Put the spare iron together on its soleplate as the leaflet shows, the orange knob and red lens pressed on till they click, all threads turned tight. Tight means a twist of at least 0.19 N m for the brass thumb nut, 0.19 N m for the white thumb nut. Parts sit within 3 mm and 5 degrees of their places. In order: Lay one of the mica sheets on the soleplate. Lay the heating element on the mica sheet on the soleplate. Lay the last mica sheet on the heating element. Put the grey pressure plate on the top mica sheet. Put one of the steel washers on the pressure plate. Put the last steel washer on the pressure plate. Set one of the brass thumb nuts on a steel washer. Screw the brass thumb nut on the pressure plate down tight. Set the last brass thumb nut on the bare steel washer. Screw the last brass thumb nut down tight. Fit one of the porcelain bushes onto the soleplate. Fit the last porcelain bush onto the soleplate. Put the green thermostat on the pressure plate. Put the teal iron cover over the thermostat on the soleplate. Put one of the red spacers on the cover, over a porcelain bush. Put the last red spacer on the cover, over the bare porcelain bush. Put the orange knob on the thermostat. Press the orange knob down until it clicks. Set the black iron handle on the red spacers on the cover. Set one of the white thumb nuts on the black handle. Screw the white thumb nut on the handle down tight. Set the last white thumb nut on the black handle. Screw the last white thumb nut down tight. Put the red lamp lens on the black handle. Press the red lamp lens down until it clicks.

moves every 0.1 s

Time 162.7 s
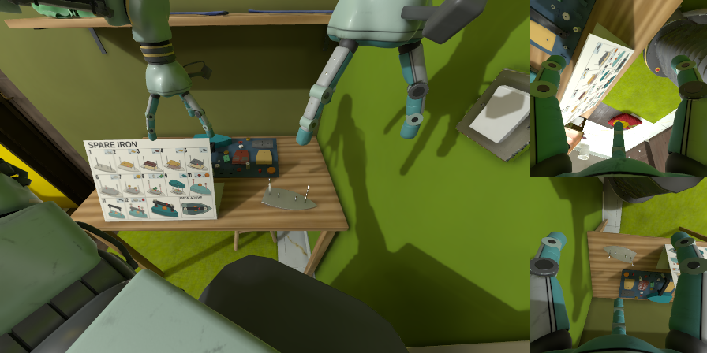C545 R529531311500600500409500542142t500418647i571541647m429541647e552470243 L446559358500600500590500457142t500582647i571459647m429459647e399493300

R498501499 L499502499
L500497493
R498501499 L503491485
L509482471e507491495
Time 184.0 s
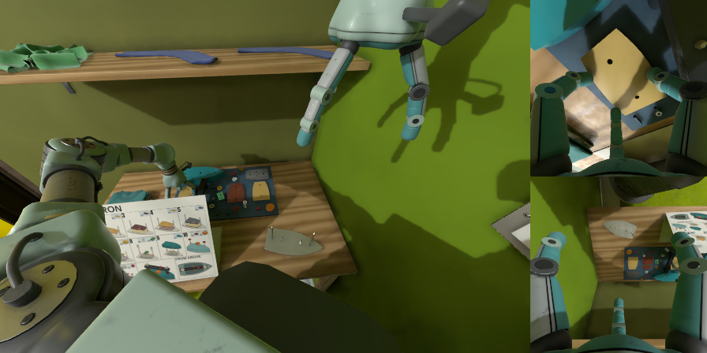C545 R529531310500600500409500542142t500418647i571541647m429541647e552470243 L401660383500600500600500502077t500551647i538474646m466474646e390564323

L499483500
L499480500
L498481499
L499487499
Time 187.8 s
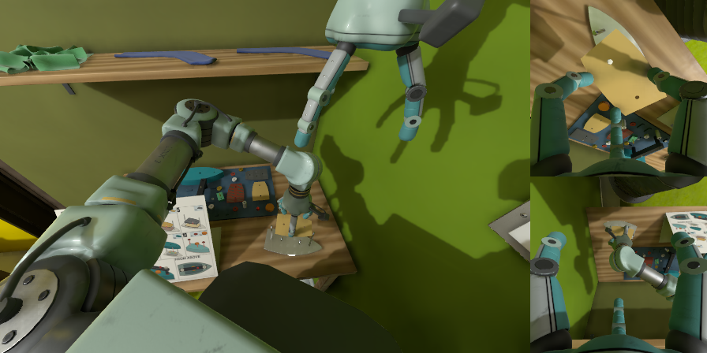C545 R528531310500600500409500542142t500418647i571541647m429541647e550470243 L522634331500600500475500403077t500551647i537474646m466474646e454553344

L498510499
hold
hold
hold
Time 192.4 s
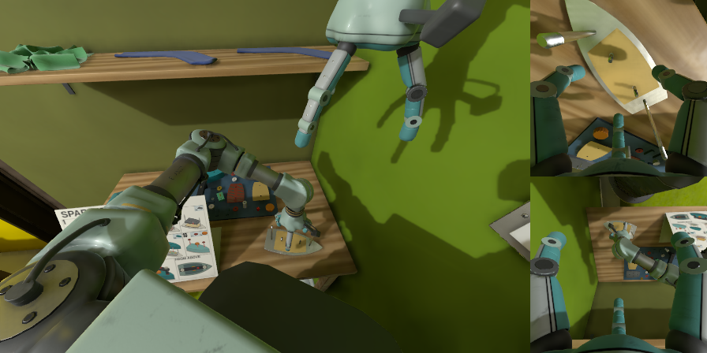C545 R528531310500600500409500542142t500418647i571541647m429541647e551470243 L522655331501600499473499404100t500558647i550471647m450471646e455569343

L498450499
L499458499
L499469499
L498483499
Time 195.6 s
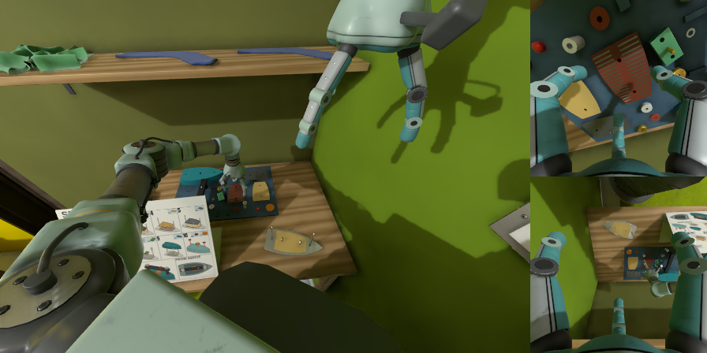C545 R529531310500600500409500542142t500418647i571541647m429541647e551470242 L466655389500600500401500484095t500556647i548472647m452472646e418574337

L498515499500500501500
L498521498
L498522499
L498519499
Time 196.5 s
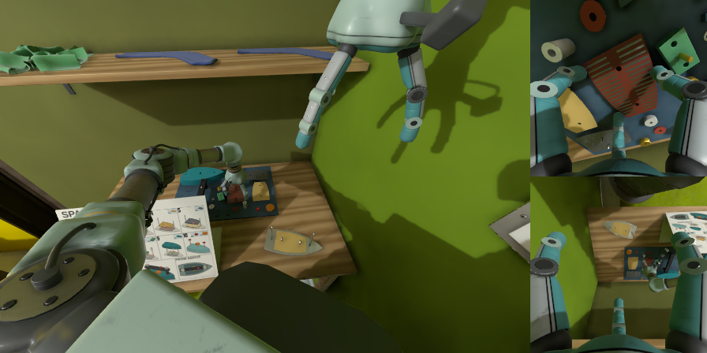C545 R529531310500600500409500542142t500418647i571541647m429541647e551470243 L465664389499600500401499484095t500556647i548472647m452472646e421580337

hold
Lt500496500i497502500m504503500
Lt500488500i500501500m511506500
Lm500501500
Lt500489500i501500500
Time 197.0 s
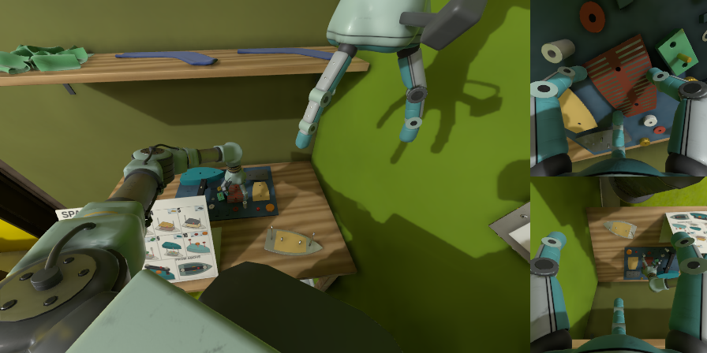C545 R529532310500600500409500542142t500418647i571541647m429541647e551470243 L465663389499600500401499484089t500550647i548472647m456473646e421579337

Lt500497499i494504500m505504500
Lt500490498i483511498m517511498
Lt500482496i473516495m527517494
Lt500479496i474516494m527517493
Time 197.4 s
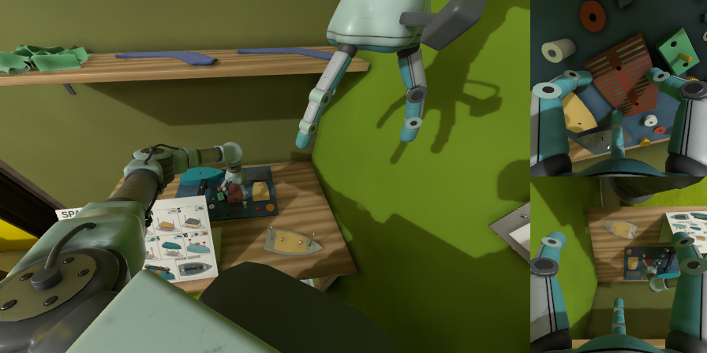C545 R529532310500600500409500542142t500418647i571541647m429541647e551470243 L465663389499600500401499483079t500551647i537474646m461473646e421579337

Li480515495
L498501498m521517494
hold
L499499499
L499498499
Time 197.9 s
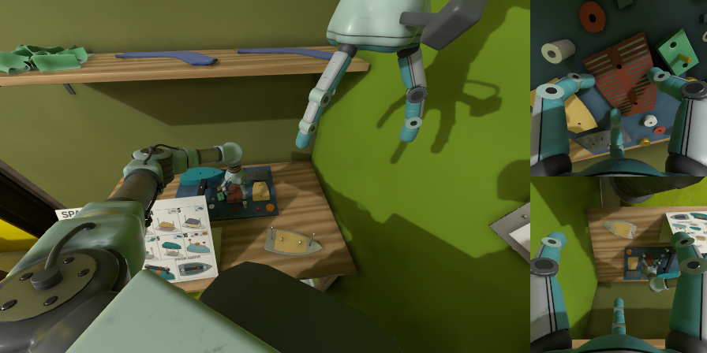C545 R529532310500600500409500542142t500418647i571541647m429541647e551470243 L465663389499600500401499484077t500551646i534474646m463473646e421579337

L499496499
L499495499
L499493499
L499492499
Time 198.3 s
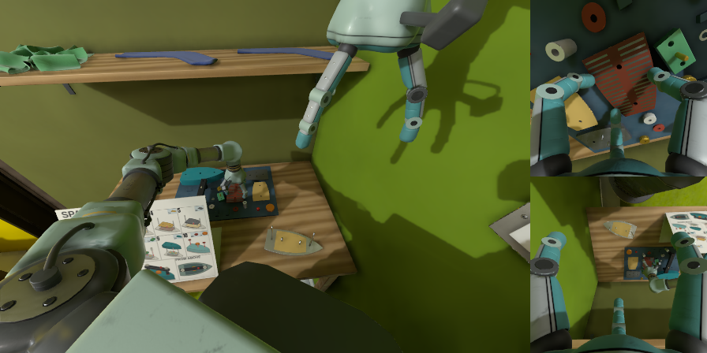C545 R529532310500600500409500542142t500418647i571541647m429541647e551470242 L465662389499600500401499484077t500551646i534474646m463473646e420579337

L498487499
L498483499
L499479499
L499481499
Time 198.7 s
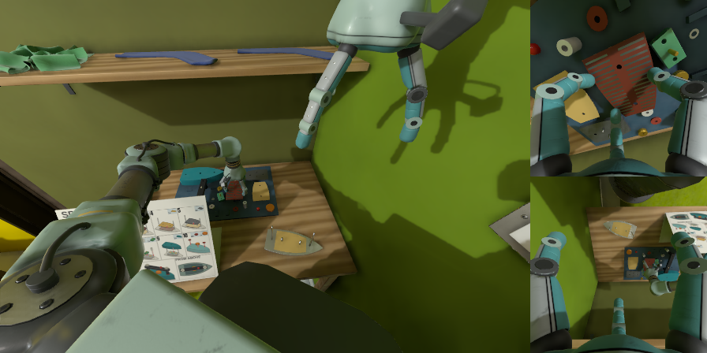C545 R529532310500600500409500542142t500418647i571541647m429541647e551470242 L465656389499600500401499484077t500551646i534474646m463473646e418576337

L498487499
hold
hold
hold
hold
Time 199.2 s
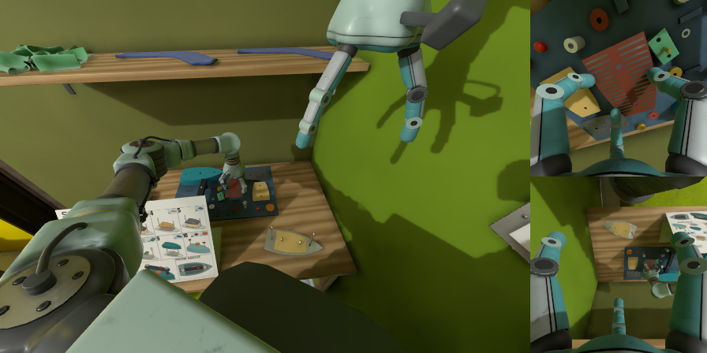C545 R529532310500600500409500542142t500418647i571541647m429541647e551470242 L465653389499600500401499484077t500551646i534474646m463473646e417574337

Le515494507
Le516489508
L499500499e517486509
Le519486509
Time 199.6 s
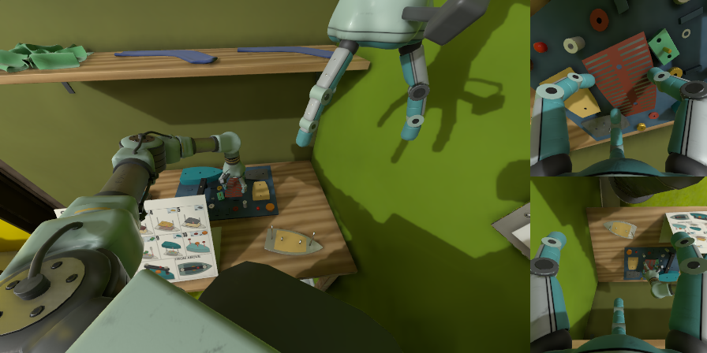C545 R529531310500600500409500542142t500418647i571541647m429541647e551470242 L465652389499600500401499483077t500551646i534474646m463473646e418570338

Le519487508
hold
hold
hold
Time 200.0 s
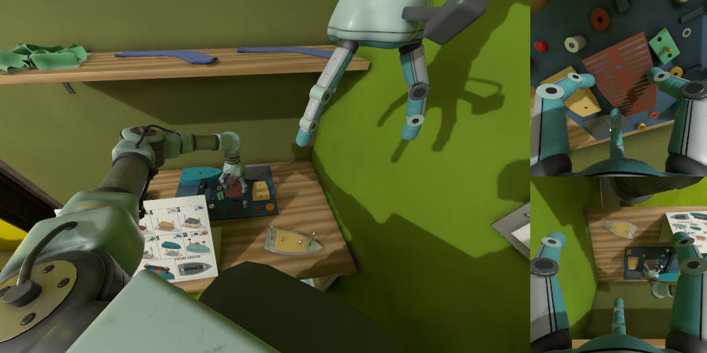C545 R529531310500600500409500542142t500418647i571541647m429541647e551470242 L465652389499600500401499484077t500551646i534474646m463473646e419566339

hold
L498489499
L500479496500502500500
L511471484500512499500
L523472469500523500500
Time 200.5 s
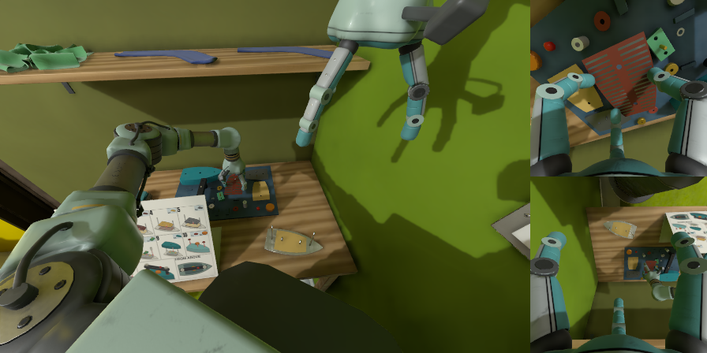C545 R529531310500600500409500542142t500418647i571541647m429541647e551470242 L466646387500600500401500487077t500551646i534474646m463473646e417563339

L536475456500534500500e510485504
L541478449500540500500e518487507
L544481445500543500500e522490508
L545481444500543500500e529490510
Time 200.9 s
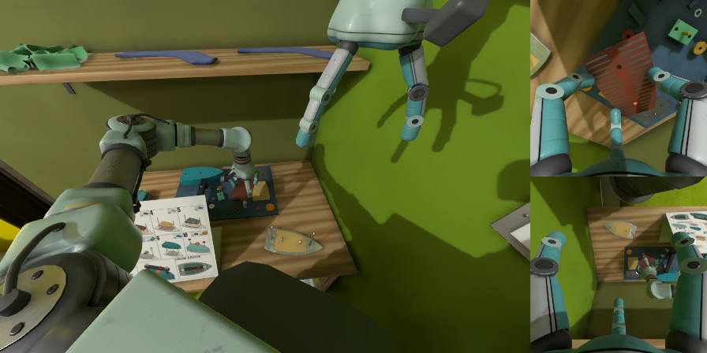C545 R529531310500600500409500542142t500418647i571541647m429541647e551470243 L480638371500600501405500531077t500551646i534474646m463473646e417558339

L545482444500543500500
L545481444500543500500
L544480445500543500500
L545480445500543499500
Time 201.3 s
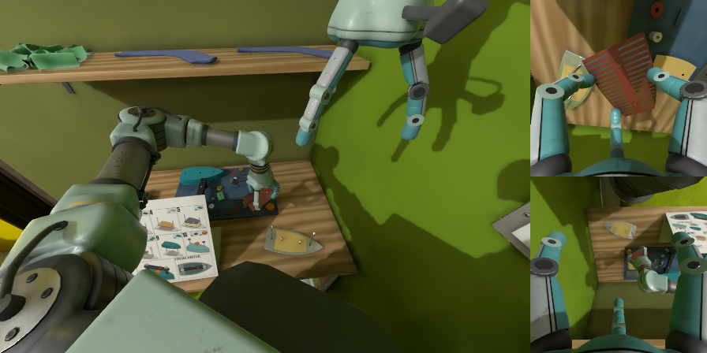C545 R529531310500600500409500542142t500418647i571541647m429541647e551470242 L496631352500600501433499574077t500551646i534474646m463473646e426554342

L545480445500543500500
L545482444500542500500
L544485445500542500500
L541492448500540500500
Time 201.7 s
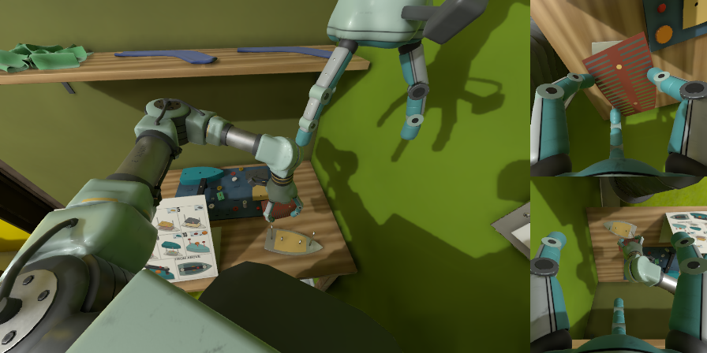C545 R529531310500600500409500542142t500418647i571541647m429541647e551470243 L513624333501600501478499598077t500551646i534474646m463473646e442551344

L530512462500530500500
L516532477500517500500
L505540491
L499535497500502499500
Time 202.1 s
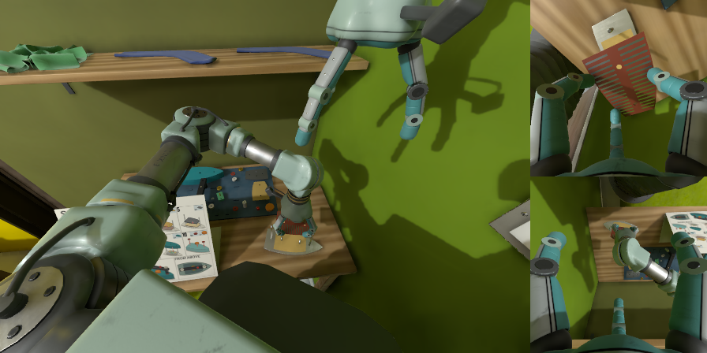C545 R528531310500600500409500542142t500418647i571541647m429541647e550470243 L521631323500600501506499600077t500551646i534474646m463473646e453557345

L498521499
hold
hold
hold
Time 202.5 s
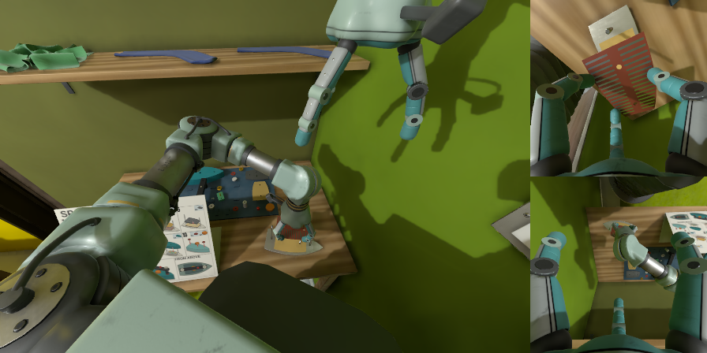C545 R528531310500600500409500542142t500418647i571541647m429541647e551470243 L521636323501600501506499600077t500551646i534474646m463473646e453562344

hold
L498507502500499501500
L498515503501499501500
L498526503
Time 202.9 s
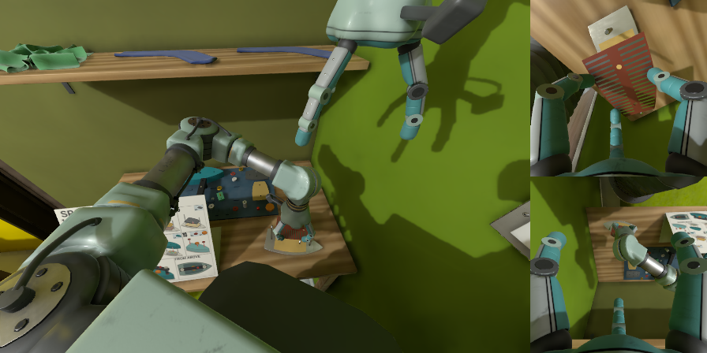C545 R528531310500600500409500542142t500418647i571541647m429541647e551470243 L521638324500600501506499600077t500551646i534474646m463473646e453563344

L498532501
L498536499
L498536499
L498530499
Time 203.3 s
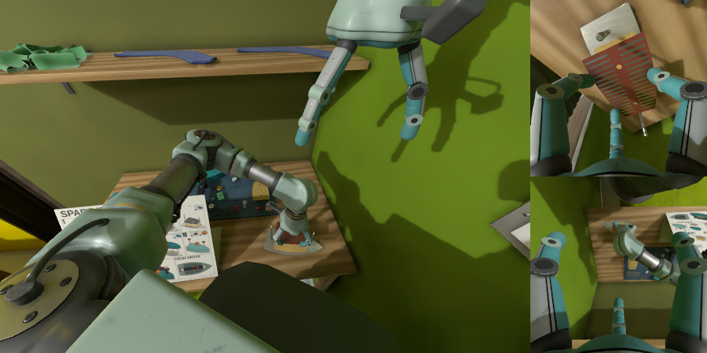C545 R528531310500600500409500542142t500418647i571541647m429541647e551470243 L521649324500600502506498600077t500551646i534474646m463473646e454571343

L498523499
L499513499500500500500
hold
hold
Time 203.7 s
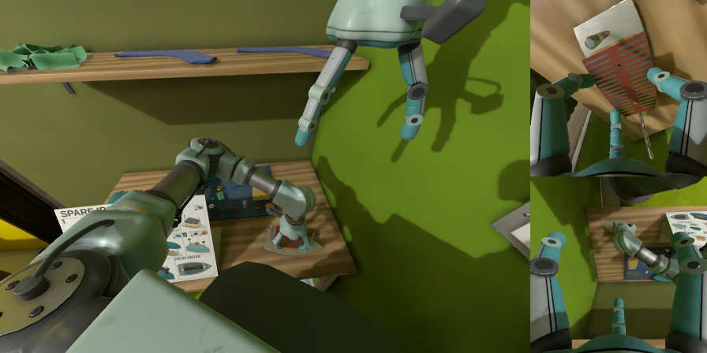C545 R528531310500600500409500542142t500418647i571541647m429541647e551470243 L521655324500600502506498600077t500551646i534474646m463473646e454576342

hold
L498503499
L498506499500501499500
L498508499
L498507499
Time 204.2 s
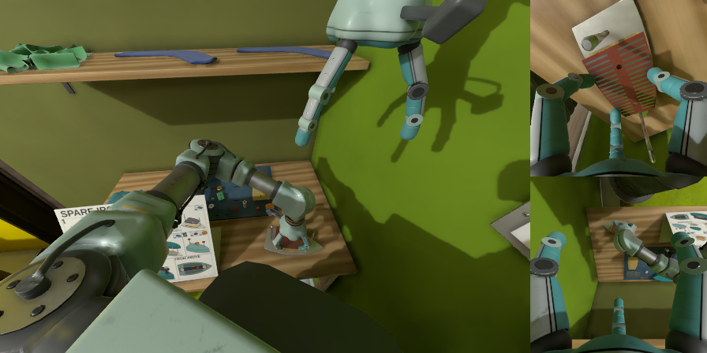C545 R528531310500600500409500542142t500418647i571541647m429541647e551470243 L521657324500600502506498600077t500551646i534474646m463473646e454577342

L498505499500500500500
hold
hold
hold
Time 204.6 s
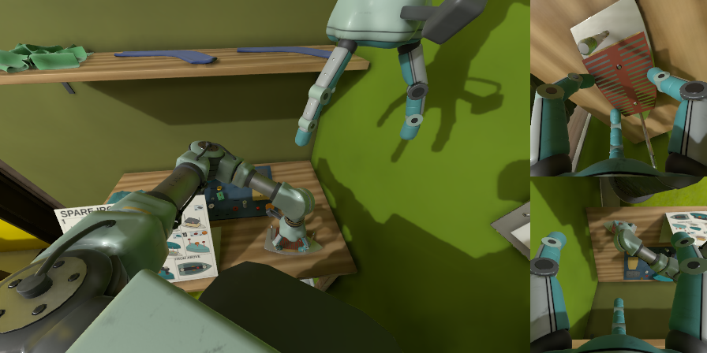C545 R528531310500600500409500542142t500418647i571541647m429541647e551470243 L521658324500600501506499600077t500551646i534474646m463473646e454578342

L499507499
L499514499
L498517499
L498515499
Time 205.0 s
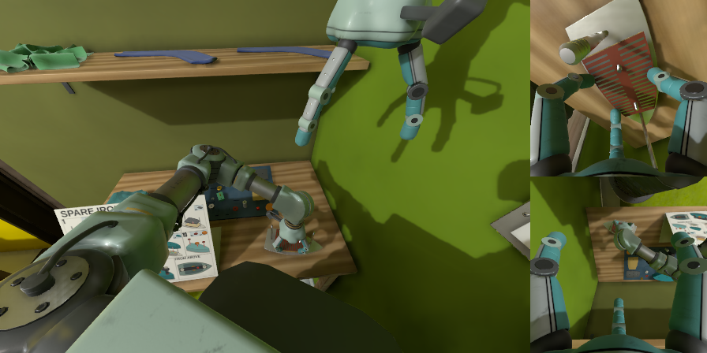C545 R528531310500600500409500542142t500418647i571541647m429541647e551470243 L521662324500600501506499600077t500551646i534474646m463473646e454580341

L498509500
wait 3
L498501499i485513496m521516494
Lt500484498i491509498m514512497
Lt500497500i504501501m499503500
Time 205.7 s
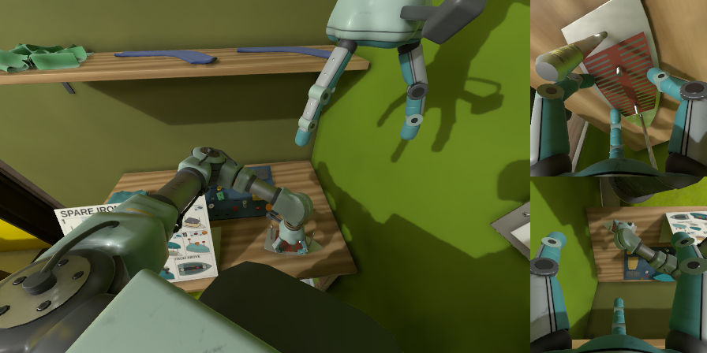C545 R528531310500600500409500542142t500418647i571541647m429541647e551470243 L521664324500600501506499600077t500551646i535474646m463472646e454582340

Lt500505500i513496501m489498501
Lt500507500i515495500m487496500
Li513497500m485496500
Lt500503500i506499500m492499500
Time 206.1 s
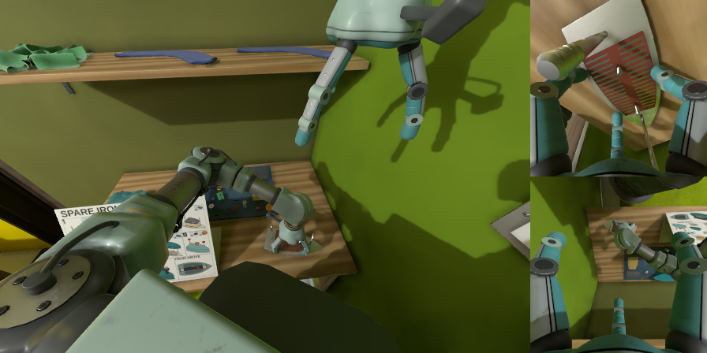C545 R528531310500600500409500542142t500418647i571541647m429541647e551470243 L521664324500600501506499600097t500557647i548471647m452470647e454582340

Lm498501500
L499499499
L499493499
L499483499
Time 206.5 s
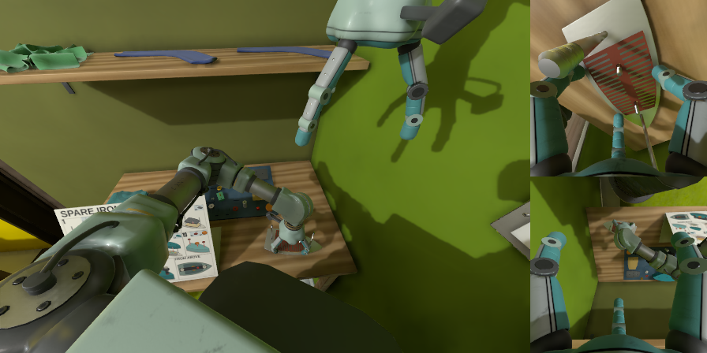C545 R528531310500600500409500542142t500418647i571541647m429541647e551470243 L521663324500600501506499600100t500558647i550471647m449471647e454581340

L498470499
L498458499
L498451499
L499450499
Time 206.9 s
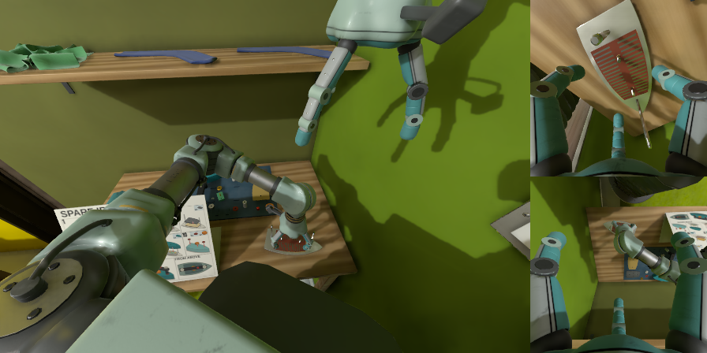C545 R528531310500600500409500542142t500418647i571541647m429541647e551470243 L521650324501600502506498600100t500558647i550471647m450471647e453572343

L499458499
L498470499
L498484499
hold
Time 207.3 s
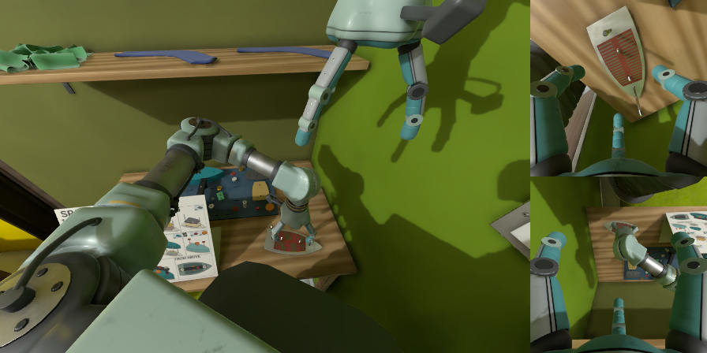C545 R528531310500600500409500542142t500418647i571541647m429541647e551470243 L521638324500600502506498600100t500558647i550471647m450471647e453562344

L498499500
hold
hold
L498489499t500497500i498502500m503502500
L498477500500499500500t500490500i488507500m512507500
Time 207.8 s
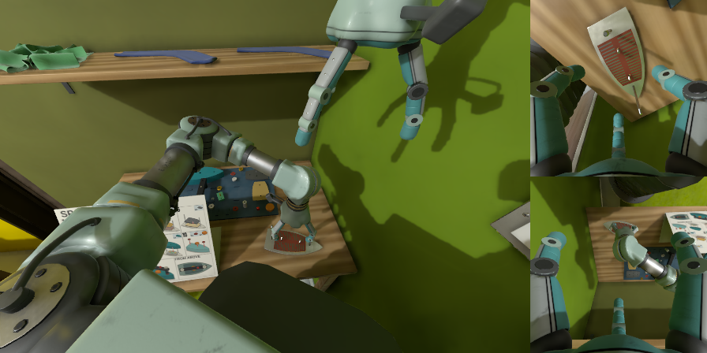C545 R528531310500600500409500542142t500418647i571541647m429541647e551470243 L521637324500600501506499600099t500557647i550471647m450471647e453561344

L496463507500494500500t500496500i496502500m504502500e503475501
L492460517500487500500t500490499i488507499m512507499
L485477534500474500500t500504500i505497500m495497500
L479500549499462499500
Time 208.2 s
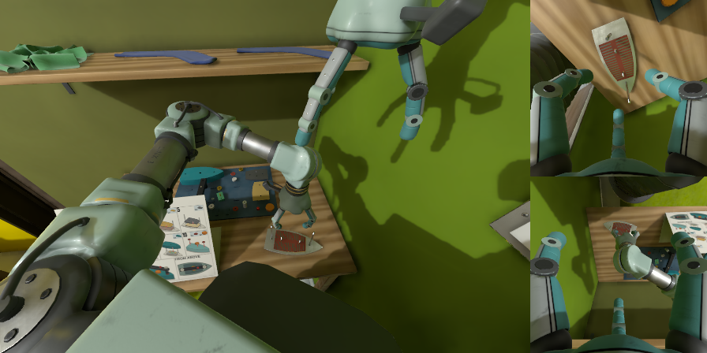C545 R528531310500600500409500542142t500418647i571541647m429541647e550470243 L519624329500600502492498600079t500549646i541476647m459477647e449552345

L474519560499454499500
L473524564499451499500t500503500
L473525564500451500500
L474525563500451500500
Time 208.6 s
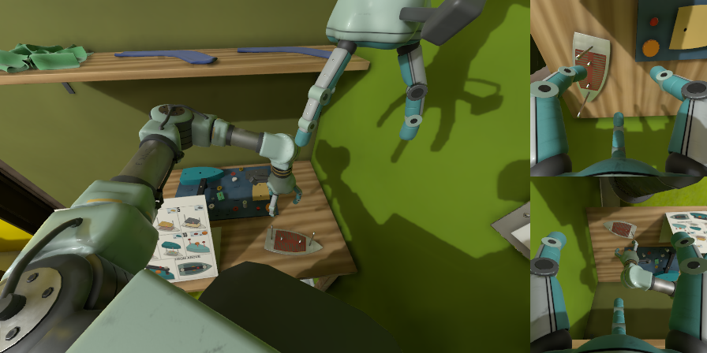C545 R529531310500600500409500542142t500418647i571541647m429541647e551470243 L511631351501600500440500580095t500555647i548472647m452472647e439555344

L474525563500452500500
L473525563500452500500
L473525563501452500500
L474525561501453500500
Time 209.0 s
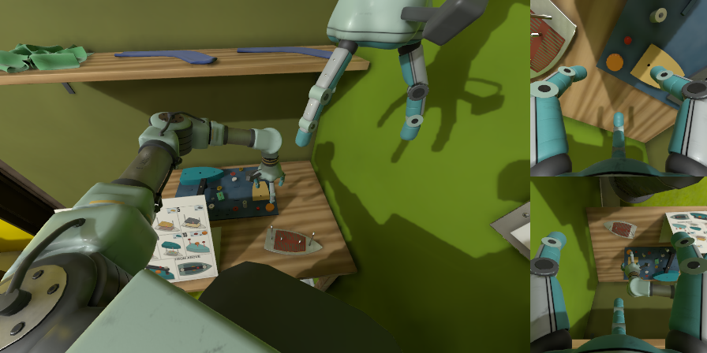C545 R529531310500600500409500542142t500418647i571541647m429541647e551470242 L502640373500600499406500533095t500555647i548472647m452472647e437560344

L476527555501457500500
L480529546500463500500
L486530529501476500500
L493528513
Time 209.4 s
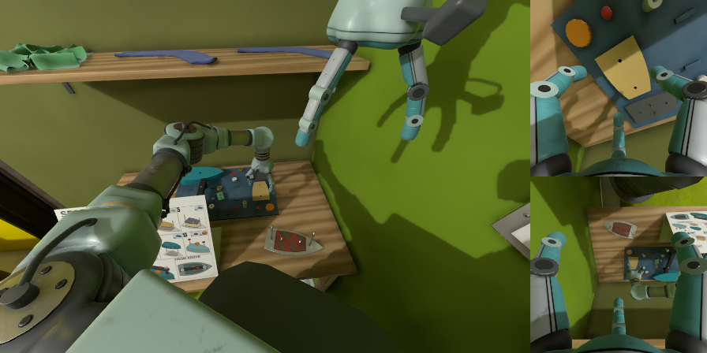C545 R529531310500600500409500542142t500418647i571541647m429541647e551470242 L495649390500600499401500487095t500555647i548472647m452472647e444567344

L497520502
L498510498501500500500
hold
hold
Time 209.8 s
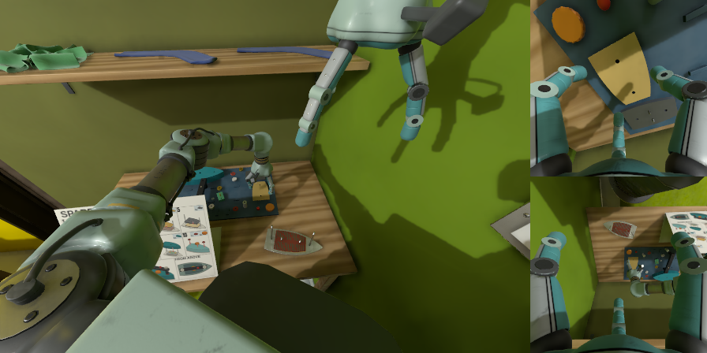C545 R529531310500600500409500542142t500418647i571541647m429541647e551470242 L495654391500600500401500485095t500555647i548472647m452472647e445570343

hold
L499506499500499500500
L499513498
L499519498
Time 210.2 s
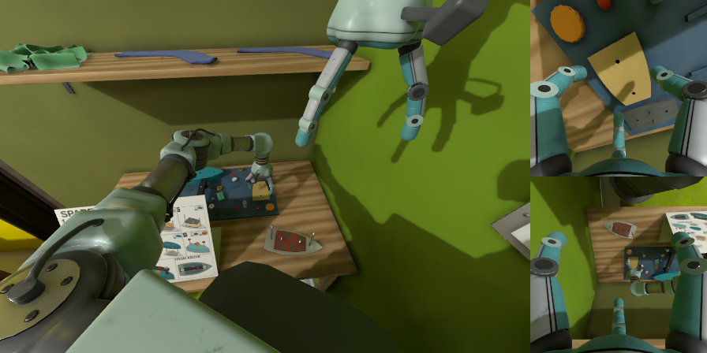C545 R529531310500600500409500542142t500418647i571541647m429541647e551470242 L495656392500600500401500484095t500555647i548472647m452472647e446571343

L498520497500499500500
L498517498
L498512497
L498507498
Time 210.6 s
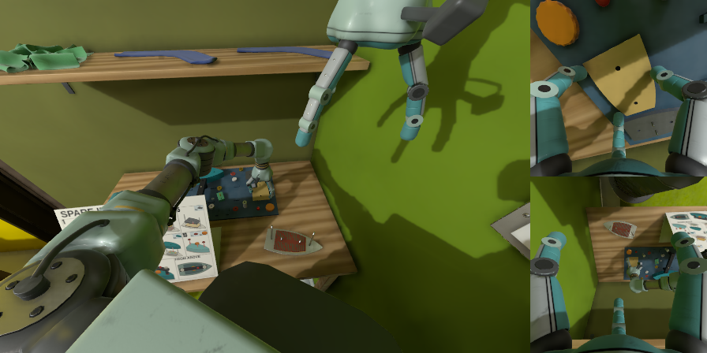C545 R529531310500600500409500542142t500418647i571541647m429541647e551470242 L495662391500600500401500483095t500555647i548472647m452472647e448575342

hold
hold
hold
Lt500491500i493504500m507504500
Lt500487500i490506500m510506500
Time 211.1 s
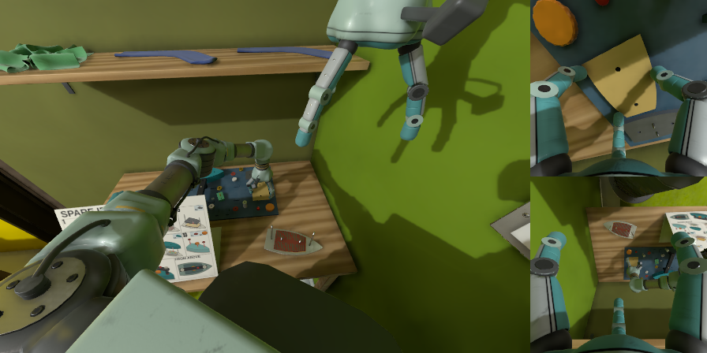C545 R529531310500600500409500542142t500418647i571541647m429541647e551470242 L495663391500600500401500483093t500554647i547473647m453473647e448576342

Li490506500m510506500
Lt500498500i496503500m504503500
Lt500490499i487509498m514509498
Lt500481497i477515495m523514495
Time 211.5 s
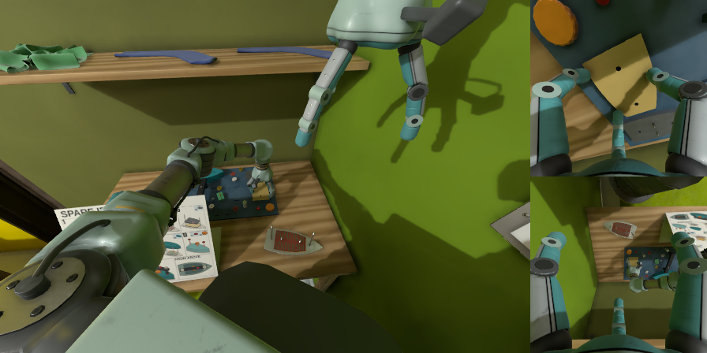C545 R529531310500600500409500542142t500418647i571541647m429541647e551470242 L495663392500600500401500483083t500550647i541474647m458474647e448576342

Lt500478496i475516493m526516493
L498500497
L498499497i480516494
L498497498m521517494
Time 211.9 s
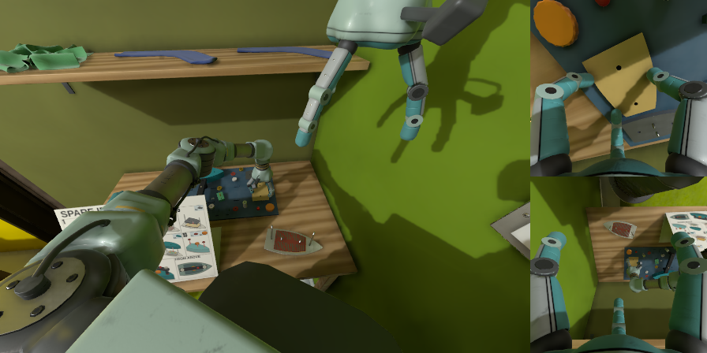C545 R529531310500600500409500542142t500418647i571541647m429541647e551470242 L495663391500600500401500483079t500551647i536474646m462473646e448576342

L498496498
L498494499
L499494498
L498492499
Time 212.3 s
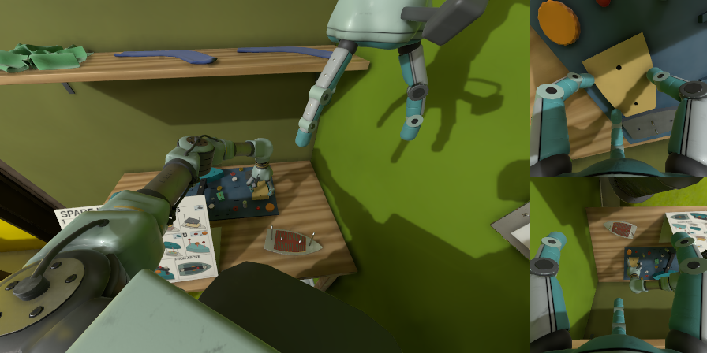C545 R529531310500600500409500542142t500418647i571541647m429541647e551470242 L495661391500600500401500483078t500551647i535474646m462473646e448575342

L498489498
L498484498e514491502
L498481498
L498479499
